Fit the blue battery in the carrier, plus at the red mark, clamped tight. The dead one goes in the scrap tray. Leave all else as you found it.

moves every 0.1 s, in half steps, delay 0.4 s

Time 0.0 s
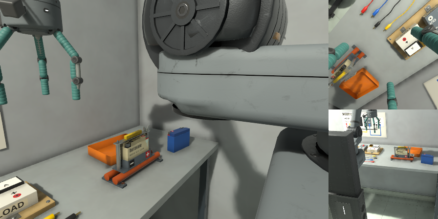C513 R435518355500600501446500416128e480429320

hold
B500495500
B500484500
B500469500
B500455500
B500447499
B500444499
B500448500
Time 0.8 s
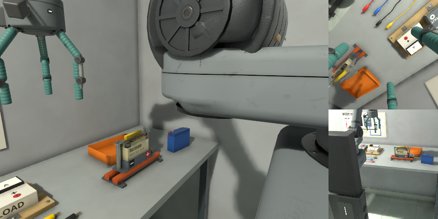C513 R438518359500600501446501416128e484429325

B500456500
B500469500
B500485500
hold
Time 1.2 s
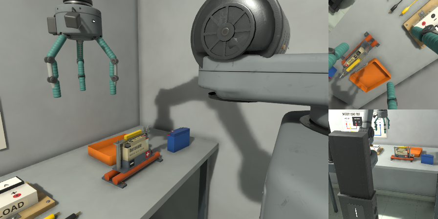C513 R452518381500600501446500416128e497429346

hold
hold
hold
hold
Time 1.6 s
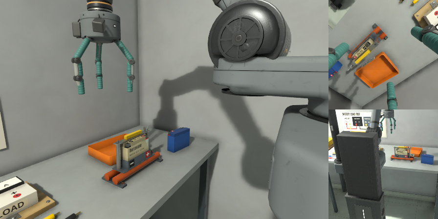C513 R457518388500600500446500416128e502429353

hold
hold
R514512525500492500460
R531524554500482500460
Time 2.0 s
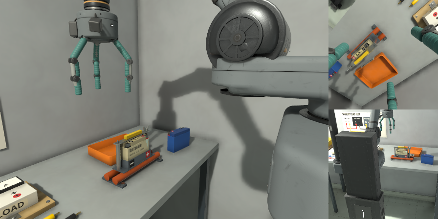C513 R456518387500600501446500416128e502429352

R543532574500476500460
R548536581500472500460
R550536582500472500460
R548536581500472500460
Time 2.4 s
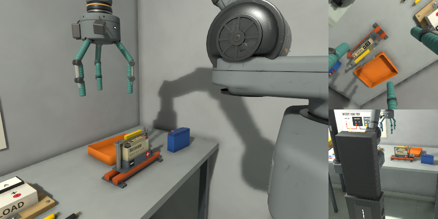C513 R459520393500600501451501413121e503430356

R544536577500474500460
R538532567500478500460
R530526551502484501460
R523520539502488501462
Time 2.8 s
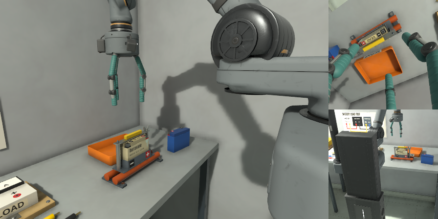C513 R470528411500600500471500404086e506433370

R521518533500488500500
R518520534500488500500
R518520534502488501500
R518518530502490501500
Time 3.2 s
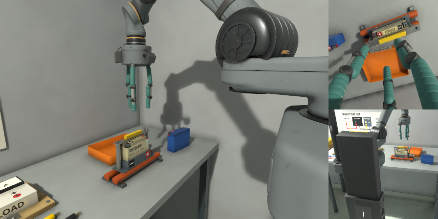C513 R477534423500600500485500401050e509437379

R511510517500494500500
hold
hold
hold
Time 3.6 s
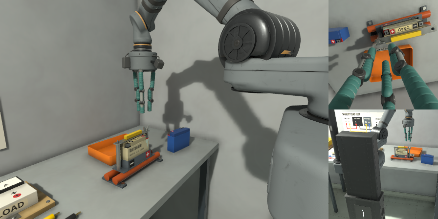C513 R482539430500600500494500400030e511441385

R500500500
R500504500
R503524499
R504544497
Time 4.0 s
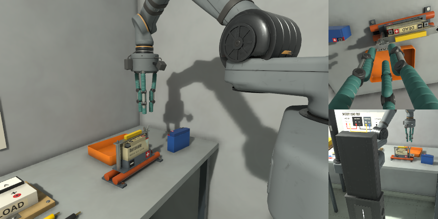C513 R482539431500600500495500400030e511441386

R503552499
R503552499
R503548499
R503540499
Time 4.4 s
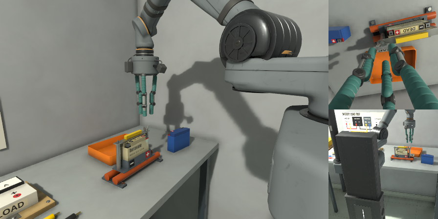C513 R482544430500600500495500400030e510443387

R500526500
R500514500
R500506500
hold
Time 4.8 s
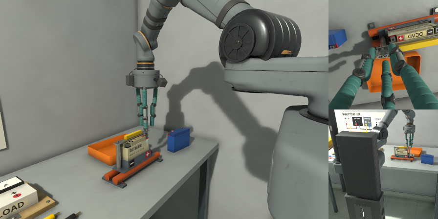C513 R483555430500600500495500400030e508447390

hold
R500498500500500500470
hold
R500500500
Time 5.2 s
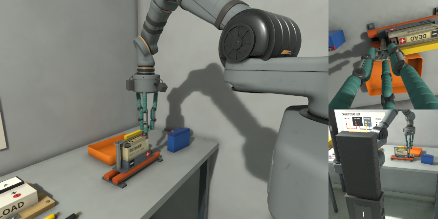C513 R483557430500600500495500400030e508448390

hold
hold
hold
hold
hold
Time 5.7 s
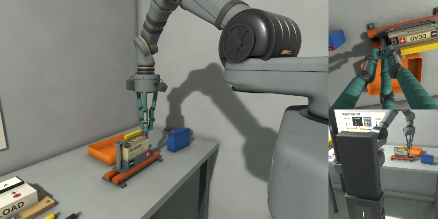C513 R483557430500600500495500400017e508448390

hold
hold
R499500502501462498500
R501500503501422498500
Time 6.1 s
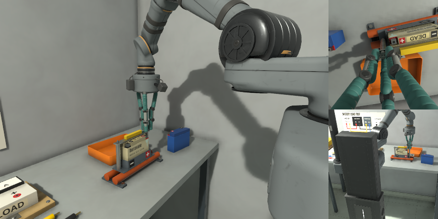C513 R483557430499600500495500400015e508448390

R501500503500408500500
R501500503500408500500
R501500503501408498500
R501500503501416498510
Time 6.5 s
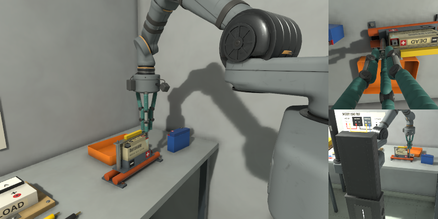C513 R483557430499600500523500403015e509448391

R501500503501448498500
hold
R498500499500498500500
R499498497
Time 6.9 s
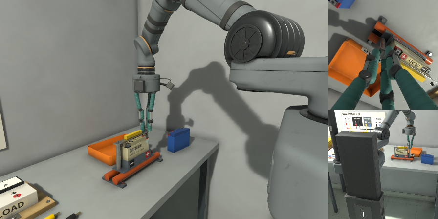C513 R483557431500600500579500439017e510448392

R501482498
R498468499
R488476494
R477492488500500500475
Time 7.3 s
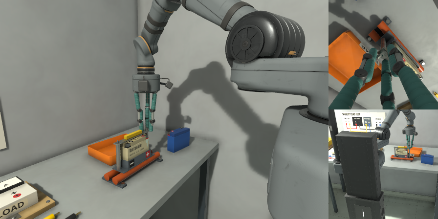C513 R483556431500600500584500446025e510448392

R472502488
R478504491
R489502494
hold
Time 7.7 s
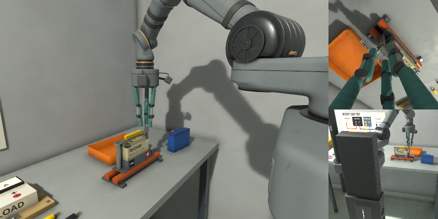C513 R481552429500600500584500446025e510446390

hold
hold
hold
R500500500
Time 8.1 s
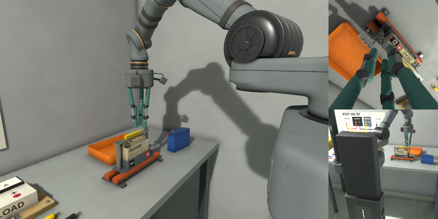C513 R477552428500600500584500446016e508446389

hold
hold
R500508500
R504514497
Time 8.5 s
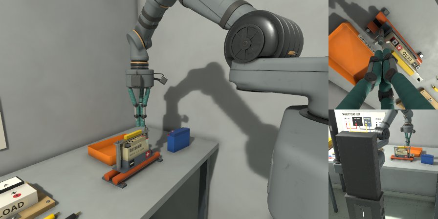C513 R477552428500600500584500446002e508446389

R519510485
R535504475
R548498491
R550498517
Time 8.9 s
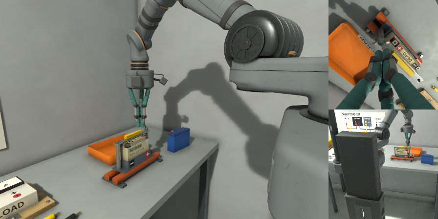C513 R478554428500600500584500446002e508447389

R539500543
R514502557
R481502549
R460500538
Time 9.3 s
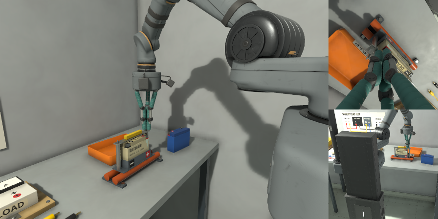C513 R486554426499600500584501446002e513443389

R446500513
R444500487
R462500460
R486498445
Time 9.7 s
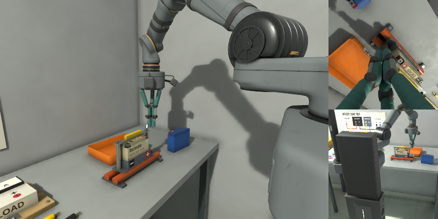C513 R485554436500600499584500445002e512450395

R515500445
R539500459498500499500
R552500486
R554500512
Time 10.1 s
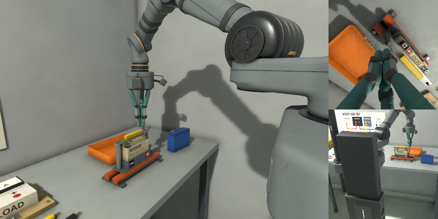C513 R477554430500600501584501446002e507448390

R542500537
R519500555
R489500555
R465502542
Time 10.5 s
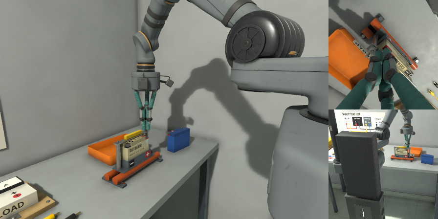C513 R486554426500600500584500446002e512443389

R446500517
R442500490
R458500463
R480498447
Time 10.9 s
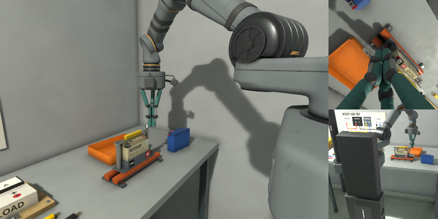C513 R486554436500600499584499446002e512450395

R511498445
R535500453
R551500479
R554500510
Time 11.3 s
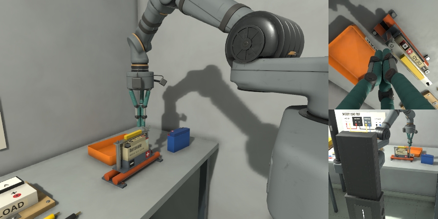C513 R477554431500600501584500446002e507449391

R544500536
R524500553
R494500555
R466502543
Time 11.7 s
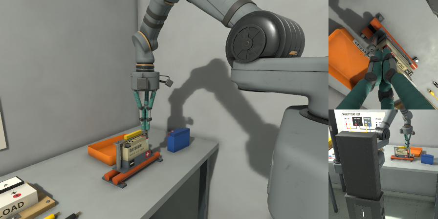C513 R485554425500600500584500446002e512443389

R449500521
R442500495
R457500466
R477500450
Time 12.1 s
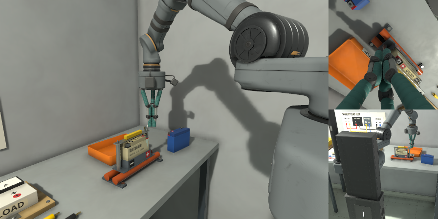C513 R486554436501600499584499446002e513449395

R502500445
R529500452
R551498475
R556498504
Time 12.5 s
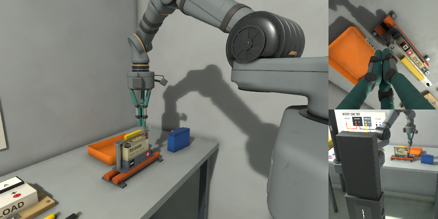C513 R477554431500600501584500446002e507449391

R547500531
R528500550
R498500555
R472502546
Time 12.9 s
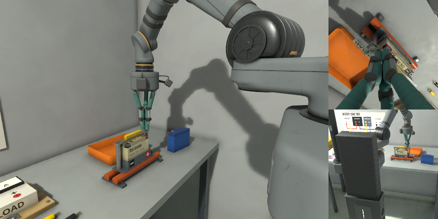C513 R485554425499600500584501446002e512443388

R450500528
R443500502
R453500473
R473498452
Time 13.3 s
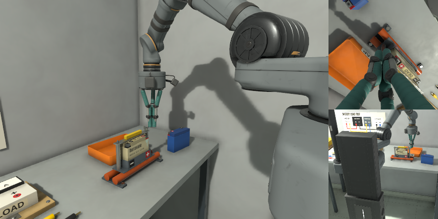C513 R486554435500600499584499446002e513449395

R500498444
R527500448
R544500476
R549496501498500499510
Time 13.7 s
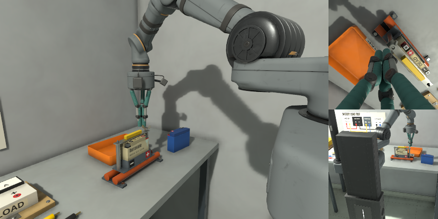C513 R477554432500600501584500446002e508449391

R532484508
R509474505498500499528
R487480516
R477492531
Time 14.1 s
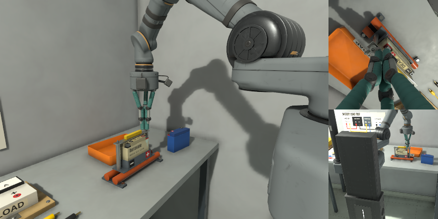C513 R485554426500600501584501446002e512443388

R483500525
R493502510
hold
hold
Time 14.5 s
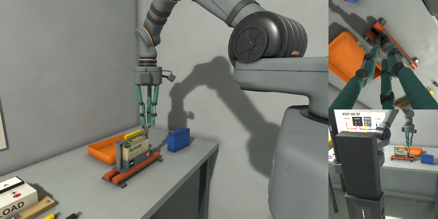C513 R483550429500600500584500446031e512444390

hold
R499502502500534500500
R499502502500568500500
R499504502500578500500
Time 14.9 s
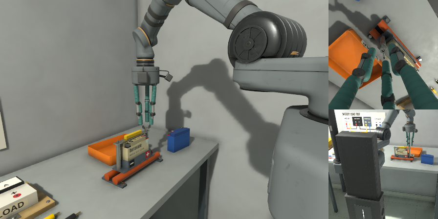C513 R483550430500600500584500446030e512445390

R497506501500572500500
R499518502501544498500
R500528500501516498500
R500524500
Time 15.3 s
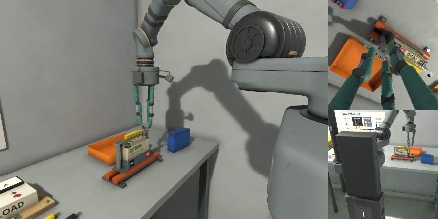C513 R482550431500600500556500417030e511445390

R500514500502500501470
R500506500
hold
hold
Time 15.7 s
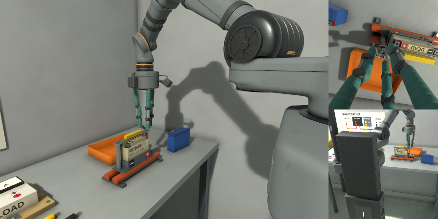C513 R482555431501600500538500407030e509448391

hold
hold
hold
hold
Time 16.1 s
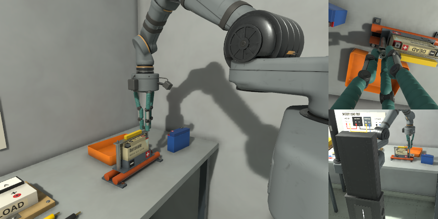C513 R482556431500600501538500407017e509448391

R499498502500496500500
R499496502499484502500
R499494502499474502500
R499494502500480500500
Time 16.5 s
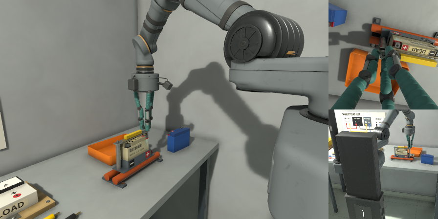C513 R482556431500600500538500407015e509448391

R499498502
hold
hold
R509484500502516501500
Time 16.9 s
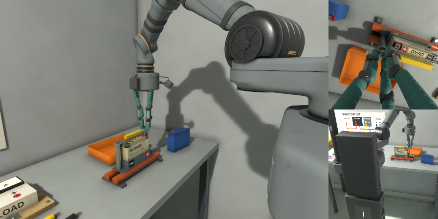C513 R482555431500600500550500413015e510448391

R521470495502536501500
R536478487500562500500
R549494483498584499500
R557502482498594499500
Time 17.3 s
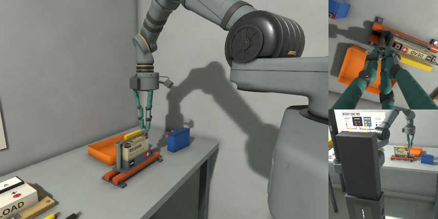C513 R483554431500600501546500411015e511446391

R557500482498596499500
R557500482498598499500e517484484
R554504483499596497500e516488486
R551522484499592497500e515498497
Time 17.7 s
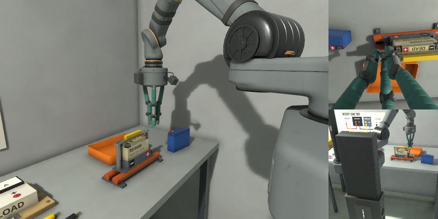C513 R493551428499600501490501401015e516440388

R549546487499584497500
R532576490500556500500
R513596496501524498500
R503604499
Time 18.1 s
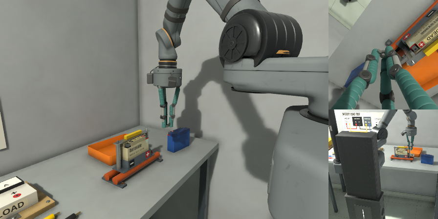C513 R505553424500600500426500433015e520437385

R500602500
R499584502
R500562500
R500538500502500501500
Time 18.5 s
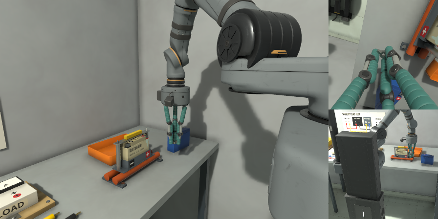C513 R509573422501600499411500455015e518448394

R500520500
R500508500
hold
hold
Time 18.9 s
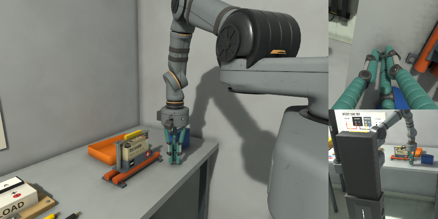C513 R509587423500600500411500455015e516459400

R498500499500500500511
hold
R500500500
hold
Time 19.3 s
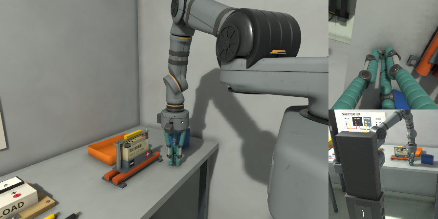C513 R509588423500600500411500455015e516460401

R500484500
R500454500
R500424500
R500404500
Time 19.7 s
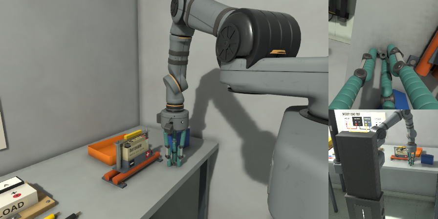C513 R509588423500600500411500455026e516460401

R498394499
R498392499498498499500
R479400496498482499500
R451416490497460501500
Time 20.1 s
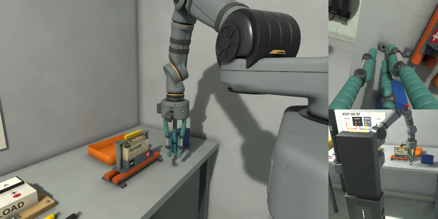C513 R509573423500600501411500455026e518448394

R423444483498438499514
R403476479500420500500
R393494476500410500500
R393500476498410499500
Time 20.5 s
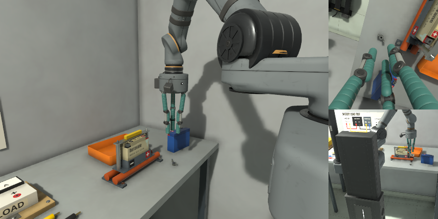C513 R504551421500600501419500442026e520436383

R409512480497426501500
R439536487499450502500
R468544492501472503500
R488536496
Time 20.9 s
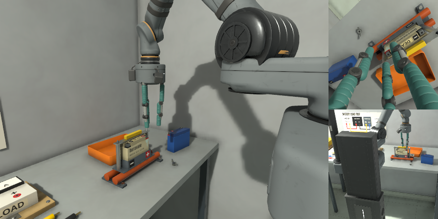C513 R482548417501600500470501405040e508438379

R500520500501500503460
R502508501
hold
hold
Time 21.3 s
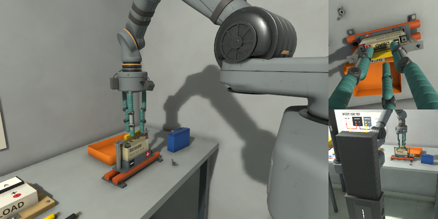C513 R473556415501600500495500400040e501444380

hold
hold
hold
R500500500
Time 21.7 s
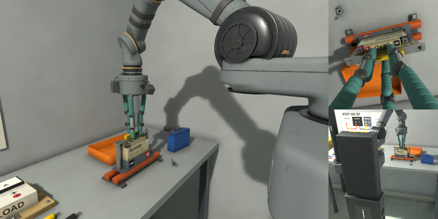C513 R473557415500600500495500400021e502444380

hold
hold
R500476500
R505456496
